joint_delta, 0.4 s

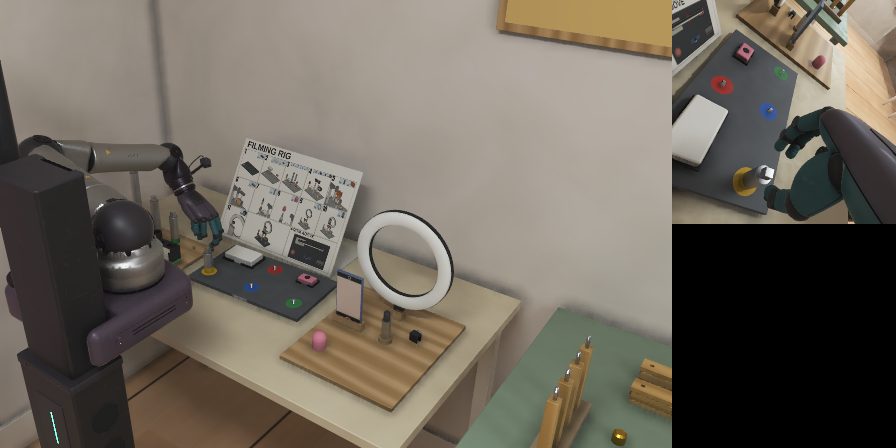R joints -81 83 -74 89 44 76 98, 458 193 856, 0 0 -100, -7 -100 0, 39, tips 14 20 124, 24 73 125, 6 74 125, -10 40 66, -21 39 59. Torso joints 704. Base. Camera -679 -1016 1781, 72 50 -47, 58 -81 2

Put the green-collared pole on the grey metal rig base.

R485495500499492476472505t501497500i500503500m500503500r500500499l500500500 B500500500
